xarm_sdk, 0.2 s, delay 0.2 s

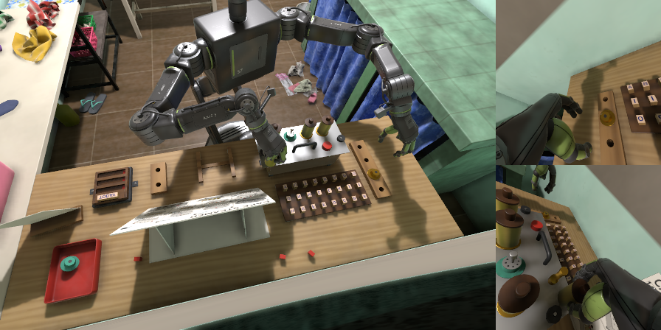R 473 -131 962, 1 -1 -100, 94 34 0, 34, tips 15 22 124, 24 70 125, 6 70 125, -10 43 55, -22 42 51. L 656 263 942, -1 0 -100, -99 -15 1, 56, tips 15 -11 124, 24 -82 125, 6 -82 125, -10 -40 66, -21 -40 60. Base. Camera 774 -417 1645, -40 25 -88, 52 86 1
right.set_servo_cartesian([472.8, -131.2, 961.8, 179.9, 0.6, 109.6])
right.set_gripper_position(298)
right.move_thumb(15.0, 21.7, 124.2)
right.move_index(24.3, 70.3, 125.4)
right.move_middle(5.6, 70.4, 125.2)
right.move_ring(-10.1, 43.3, 55.4)
right.move_little(-21.9, 41.6, 51.1)
left.set_servo_cartesian([655.9, 263.5, 941.9, 179.6, -0.1, -81.6])
left.set_gripper_position(494)
left.move_thumb(14.9, -11.3, 124.2)
left.move_index(24.2, -81.9, 125.3)
left.move_middle(6.5, -82.2, 125.5)
left.move_ring(-9.6, -40.0, 65.7)
left.move_little(-21.4, -39.5, 59.6)
base.move(0.0, 0.0, 0.0)

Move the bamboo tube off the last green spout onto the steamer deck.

right.set_servo_cartesian([472.7, -131.4, 961.0, 179.9, 0.6, 109.6])
right.set_gripper_position(489)
right.move_thumb(14.9, 10.6, 124.3)
right.move_index(24.5, 82.0, 125.5)
right.move_middle(5.6, 82.3, 125.4)
right.move_ring(-10.1, 40.8, 57.9)
right.move_little(-21.9, 40.6, 53.6)
left.set_servo_cartesian([655.9, 263.4, 941.9, 179.6, -0.2, -81.6])
left.move_thumb(14.9, -11.4, 124.2)
left.move_index(24.3, -82.5, 125.3)
left.move_middle(6.5, -82.5, 125.4)
left.move_little(-21.3, -39.6, 59.7)
